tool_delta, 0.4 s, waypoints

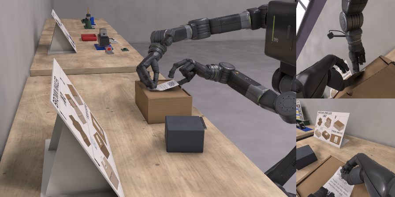R 23 383 1363, 26 83 -50, -88 -1 -47, 0, tips 16 41 124, 24 50 125, 6 47 122, -10 42 60, -22 40 55. L 105 365 1386, -77 49 -41, 49 86 13, 23, tips 16 -26 125, 23 -64 125, 6 -64 125, -10 -40 66, -21 -39 59. Base. Camera 495, 0 31 95, 100 -1 0

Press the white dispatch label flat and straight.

R494497505501499500501t500504499i500499499m500502502r500500500l500500500 L492512467500500500513t498508500i500491500m500491500r500500500l500500499 B500500500
